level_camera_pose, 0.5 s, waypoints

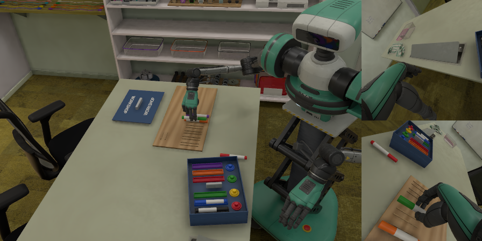R 0 1108 1391, 0 100 -1, -21 -1 -98, 11, tips 15 33 125, 24 59 126, 7 59 126, -10 42 56, -22 42 51. L 308 950 685, -1 100 0, 79 1 62, 96, tips 15 12 123, 21 -106 124, 4 -106 125, -13 -107 122, -28 -104 102. Base. Camera 1196, -4 63 78, 100 6 0
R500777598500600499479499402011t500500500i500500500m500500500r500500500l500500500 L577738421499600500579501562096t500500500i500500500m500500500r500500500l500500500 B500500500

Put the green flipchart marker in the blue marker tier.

R503769569500600499485499401000t502516494i499493497m499493496l501500500
